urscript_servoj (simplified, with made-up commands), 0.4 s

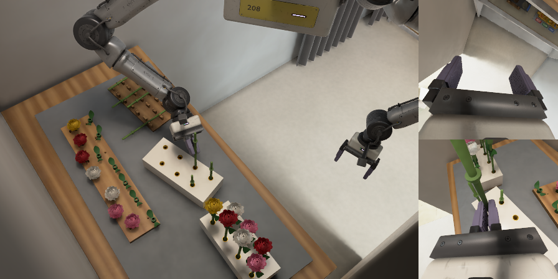R joints 30 55 -98 114 -59 -39 108, 344 -174 995, 73 53 -43, 58 -81 0, 6. L joints 46 71 -115 120 5 -39 71, 253 338 956, 31 -14 -94, -42 -91 0, 94. Torso joints 610. Base. Camera 1001 1 2131, -53 -10 -84, -22 98 2
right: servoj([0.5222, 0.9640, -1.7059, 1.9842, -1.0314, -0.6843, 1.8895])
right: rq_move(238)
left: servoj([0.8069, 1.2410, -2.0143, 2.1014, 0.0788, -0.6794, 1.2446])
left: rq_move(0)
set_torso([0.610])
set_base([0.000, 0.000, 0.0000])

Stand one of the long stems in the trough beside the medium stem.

right: servoj([0.4996, 0.9470, -1.6967, 1.9383, -1.0767, -0.6749, 1.9305])
right: rq_move(240)
set_base([0.000, 0.000, 0.0002])
